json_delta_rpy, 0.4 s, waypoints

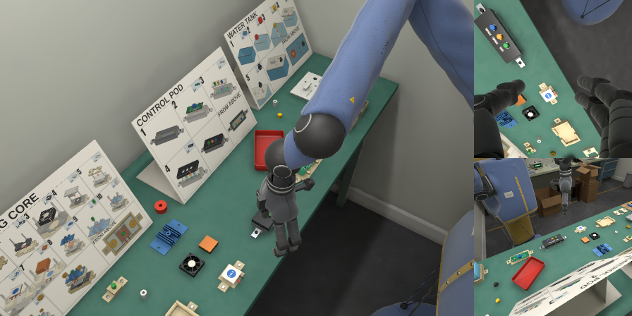R 609 145 983, 0 0 -100, -68 73 0, 82, tips 0 -57 177, 15 48 178, -15 48 178. Camera 488 703 1888, 24 -61 -75, -93 -37 0

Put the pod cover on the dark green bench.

{"arm": {"position": {"x": 31.4, "y": -88.5, "z": -17.1}, "rotation": {"roll": -0.1, "pitch": 0.1, "yaw": 19.6}, "grip": 0.37, "thumb": {"thumb_x": 0.0, "thumb_y": 19.2, "thumb_z": -2.0}, "index": {"index_x": 0.0, "index_y": -14.1, "index_z": -2.0}, "middle": {"middle_x": 0.0, "middle_y": -14.1, "middle_z": -2.0}}}
